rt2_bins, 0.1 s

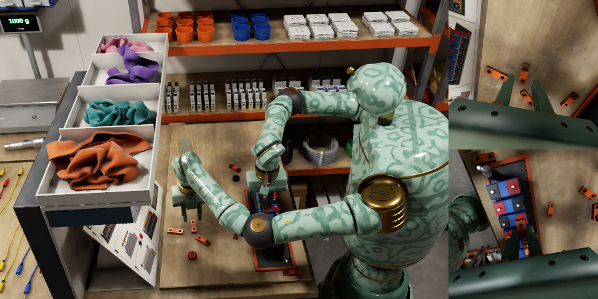R 393 155 149, 0 0 -100, 95 32 0, 15. L 619 184 70, 0 0 -100, -93 -38 0, 34. Base. Camera 266 1084 1077, 21 -77 -61, -97 -25 -2

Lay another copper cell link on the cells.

0 128 128 127 128 128 128 236 128 128 123 128 128 128 176 128 128 128
